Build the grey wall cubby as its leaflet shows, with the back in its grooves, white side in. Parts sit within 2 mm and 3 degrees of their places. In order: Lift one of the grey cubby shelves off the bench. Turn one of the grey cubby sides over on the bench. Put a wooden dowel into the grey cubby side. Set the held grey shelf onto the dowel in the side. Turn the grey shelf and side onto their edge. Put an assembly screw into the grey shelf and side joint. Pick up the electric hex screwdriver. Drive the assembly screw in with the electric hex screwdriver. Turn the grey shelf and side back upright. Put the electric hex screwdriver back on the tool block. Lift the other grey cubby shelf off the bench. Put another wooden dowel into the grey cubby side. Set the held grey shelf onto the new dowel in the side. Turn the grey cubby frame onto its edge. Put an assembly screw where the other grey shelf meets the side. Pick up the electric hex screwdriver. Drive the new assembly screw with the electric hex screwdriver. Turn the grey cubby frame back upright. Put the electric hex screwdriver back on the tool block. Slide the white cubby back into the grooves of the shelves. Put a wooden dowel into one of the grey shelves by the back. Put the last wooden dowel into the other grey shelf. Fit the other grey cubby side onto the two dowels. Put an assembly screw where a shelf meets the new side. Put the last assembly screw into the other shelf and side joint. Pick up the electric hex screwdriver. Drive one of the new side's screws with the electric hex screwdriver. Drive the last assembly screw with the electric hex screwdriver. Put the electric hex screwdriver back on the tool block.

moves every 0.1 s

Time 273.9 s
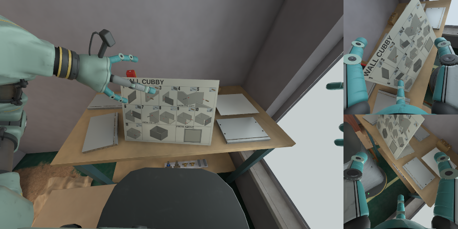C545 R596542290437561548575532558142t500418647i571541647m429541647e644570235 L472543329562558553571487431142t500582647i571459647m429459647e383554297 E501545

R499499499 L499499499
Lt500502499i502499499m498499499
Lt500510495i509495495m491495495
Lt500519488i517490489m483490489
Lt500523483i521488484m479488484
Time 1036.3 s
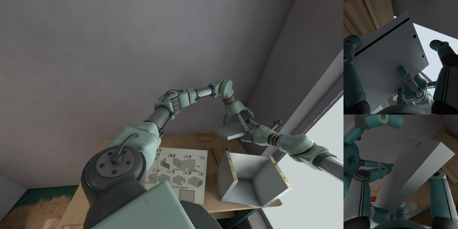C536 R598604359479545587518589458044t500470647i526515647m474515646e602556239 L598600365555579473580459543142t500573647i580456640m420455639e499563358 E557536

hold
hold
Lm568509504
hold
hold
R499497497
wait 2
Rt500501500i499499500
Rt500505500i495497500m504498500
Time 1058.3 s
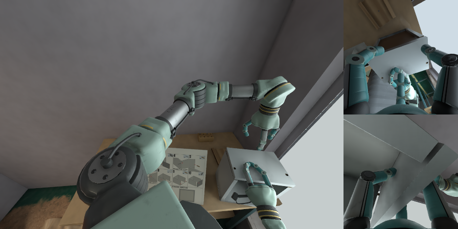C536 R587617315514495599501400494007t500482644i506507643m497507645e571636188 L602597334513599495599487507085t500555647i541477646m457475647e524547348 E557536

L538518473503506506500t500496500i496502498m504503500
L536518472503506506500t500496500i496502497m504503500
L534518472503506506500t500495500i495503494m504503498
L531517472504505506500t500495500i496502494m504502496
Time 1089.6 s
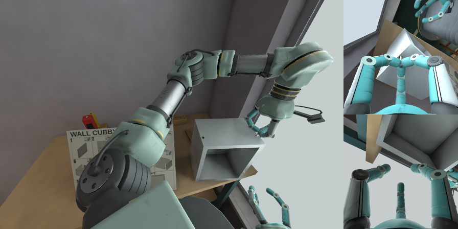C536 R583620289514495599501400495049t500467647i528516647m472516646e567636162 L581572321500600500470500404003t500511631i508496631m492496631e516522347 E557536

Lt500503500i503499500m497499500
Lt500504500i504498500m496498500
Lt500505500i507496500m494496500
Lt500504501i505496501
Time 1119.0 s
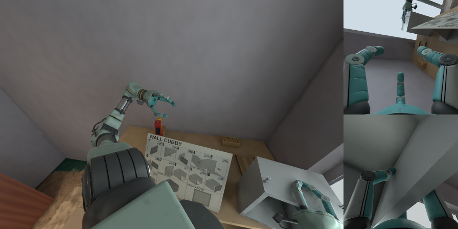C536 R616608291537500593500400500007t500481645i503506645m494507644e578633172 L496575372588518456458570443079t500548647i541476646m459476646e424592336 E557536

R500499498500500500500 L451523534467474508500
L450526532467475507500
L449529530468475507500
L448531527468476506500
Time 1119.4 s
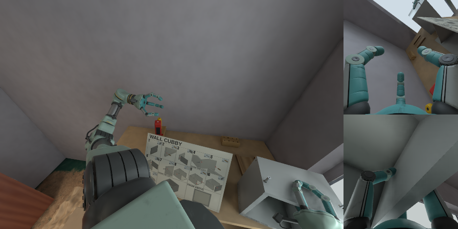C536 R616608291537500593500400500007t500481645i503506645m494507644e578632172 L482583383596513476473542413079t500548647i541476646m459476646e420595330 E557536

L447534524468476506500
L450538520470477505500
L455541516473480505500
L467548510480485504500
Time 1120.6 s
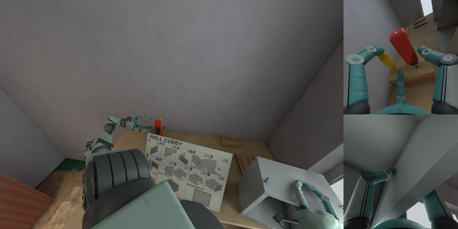C536 R616608291537500593500400500007t500481645i503506645m495507644e578632172 L463627393599516502503498400079t500548647i541476646m459476646e421603325 E557536

hold
hold
hold
hold
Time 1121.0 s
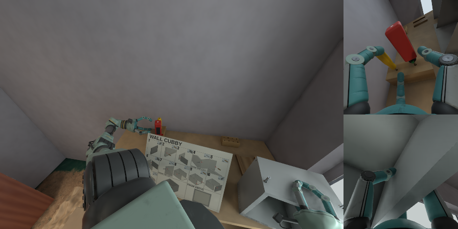C536 R616608291537500593500400500007t500481645i503506645m495507644e578632172 L463630393599516502503498400079t500548647i541476646m459476646e422603325 E557536

hold
hold
hold
L501497498
hold
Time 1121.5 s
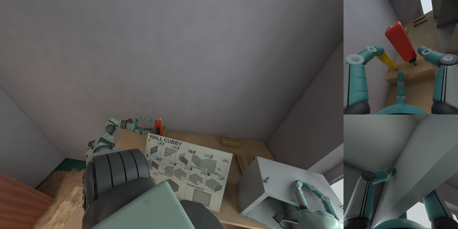C536 R616608291537500593500400500007t500481645i503506645m495507644e578632172 L463630393599516502503499400079t500548647i541476646m459476646e422603325 E557536

hold
hold
hold
hold
hold
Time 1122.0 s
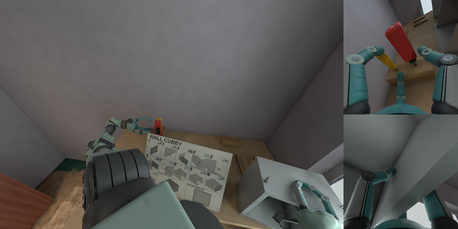C536 R616608291537500593500400500007t500481645i503506645m495507644e578632172 L463630393599516502503499400079t500548647i541476646m459476646e422603325 E557536

hold
hold
hold
hold
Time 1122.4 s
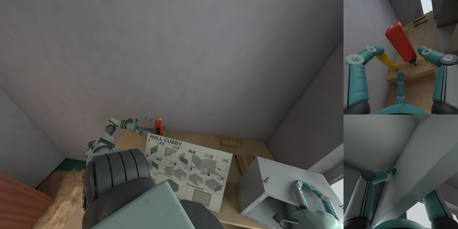C536 R616608291537500593500400500007t500481645i503506645m495507644e578632172 L463630393599516502503498400079t500548647i541476646m459476646e422603325 E557536

hold
L504499498
L510500498t500496500i496502500m504502500
R499499498 L519502498t500494499i493504499m507504499
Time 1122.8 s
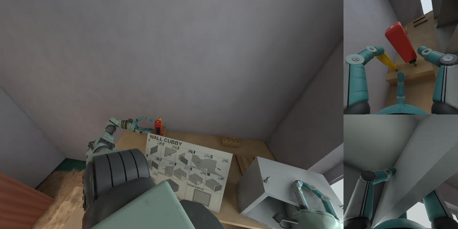C536 R616608291537500593500400500007t500482645i503506645m495507644e578632172 L463630393599516502503498400079t500548647i541476646m459476646e422604325 E557536

L526503499t500478495i473516492m527516492
L530504499t500494499i493504499m507504499
L532503499t500503501i505497501m496498501
L528503499
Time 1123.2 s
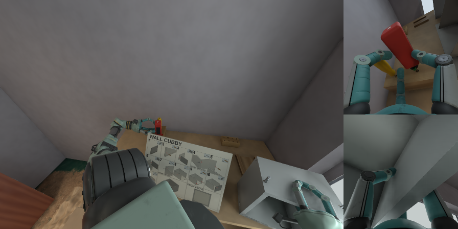C536 R616608291537500593500400500007t500482645i503506645m495507644e578632172 L472632393599516502502498400052t500537645i528484644m472484644e425608323 E557536

L522501499t500507501m491495502
L514500499t500503501
Li502499501
hold
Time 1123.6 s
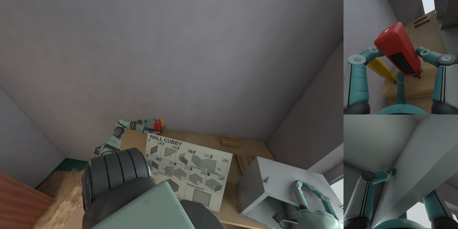C536 R616608291537500593500400500007t500482645i503506645m495507644e578633172 L477633393599516502502498400070t500544647i537478646m464479646e428611323 E557536

Lt500499500i500500501
hold
Li499501500
Lt500495500i496502500m503502501
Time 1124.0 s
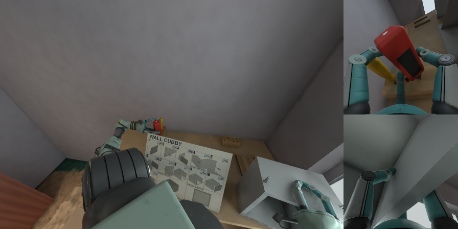C536 R616608291537500593500400500007t500482645i503506645m495507644e578633172 L478633393599516502503498400070t500544647i537478647m463479646e428611323 E557536

Lt500495500i495503500m504502501
Lt500495500m504502500
Lt500500499i495503500m500500499
Li495503499
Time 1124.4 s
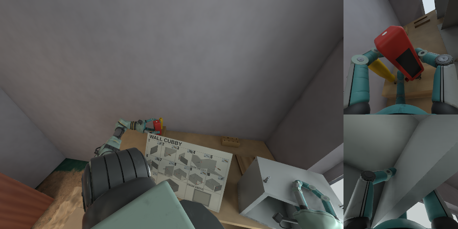C536 R616608291537500593500400500007t500482645i503506645m495507644e578633172 L478633393599516502503498400063t500540647i533480647m466480647e428611323 E557536

Lt500481495i478513492m523514492
Lt500462484i460524475m543525475
Lt500452473i452529458m551530458
Lt500454473i458530461m540529465
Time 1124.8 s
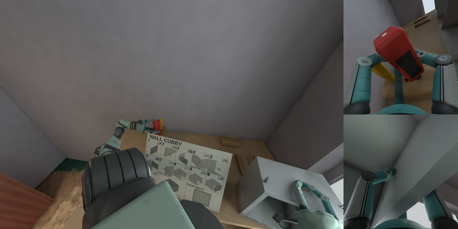C536 R616608291537500593500400500007t500482645i503506645m495507644e578633172 L478632393599516502503499400039t500535645i518482643m487482640e428611323 E557536

Lt500452471i464533463m528531473
L499499499501500499500t500455474i469534466m521532478
Li470534467m520533479
hold
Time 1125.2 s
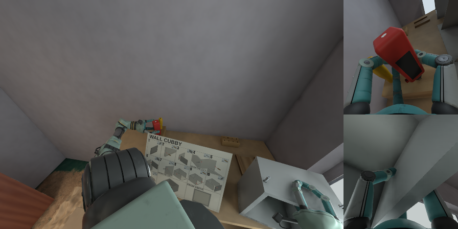C536 R616608291537500593500400500007t500482645i503506645m495507643e578633172 L478632393599516502503499400035t500534644i514482643m492482639e428611323 E557536

Li470535466m518533478
hold
Lt500454473i471535466m517534479
Lt500453473m516534480
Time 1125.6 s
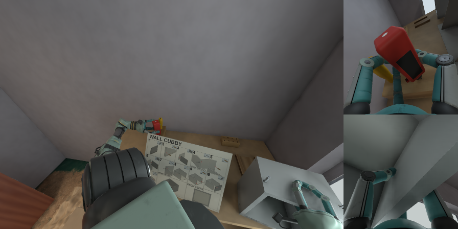C536 R616608291537500593500400500007t500482645i503506645m495507643e578633172 L478632393599516502503499400035t500536644i515484643m492484639e428611323 E557536

Li472535467m514534481
hold
Li473534468m512534482
hold
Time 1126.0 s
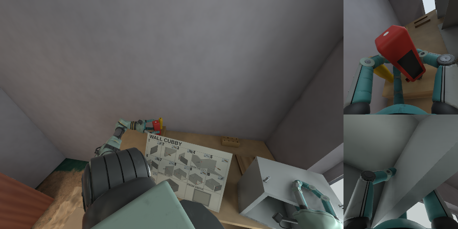C536 R616608291537500593500400500007t500482645i503506645m495507643e578633172 L478632394599516503503499400034t500538644i515485643m492485639e428611323 E557536

Li473535468m510534483
hold
hold
hold
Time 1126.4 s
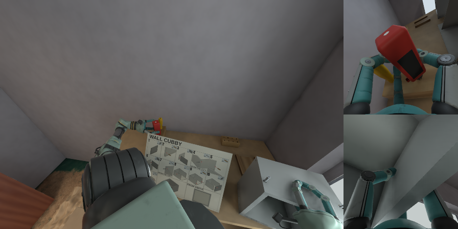C536 R616608291537500593500400500007t500482645i503506645m495507643e578633172 L478632394599516503503499400034t500538644i516486643m492486640e428611323 E557536

hold
hold
hold
hold
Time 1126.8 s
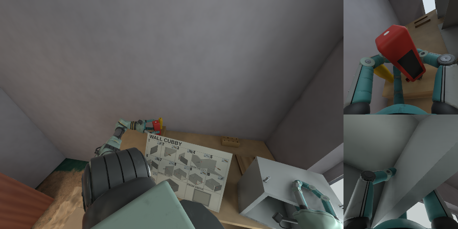C536 R616608291537500593500400500007t500482645i503506645m495507643e578633172 L478632394599516503503499400034t500538644i516486643m492486640e428611323 E557536

Lt500450472i472534466
hold
hold
hold
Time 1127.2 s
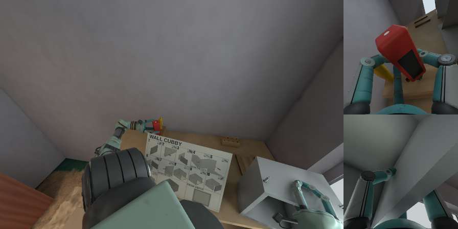C536 R616608291537500593500400500007t500482645i503506645m495507643e578633172 L478632394599516503503499400034t500538644i516486643m492486640e428611323 E557536

Lm509533484
hold
hold
hold
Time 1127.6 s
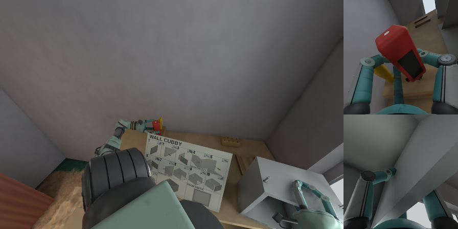C536 R616608291537500593500400500007t500482645i503506645m495507643e578633172 L478632394599516503503499400034t500538644i516486643m492486640e428611323 E557536

hold
hold
hold
hold
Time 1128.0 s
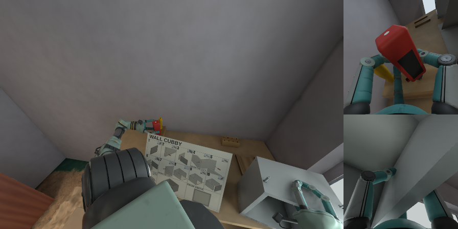C536 R616608291537500593500400500007t500482645i503506645m495507643e578633172 L478632394599516503503499400034t500538644i516486643m492486640e428611323 E557536

Li471533465
hold
hold
hold
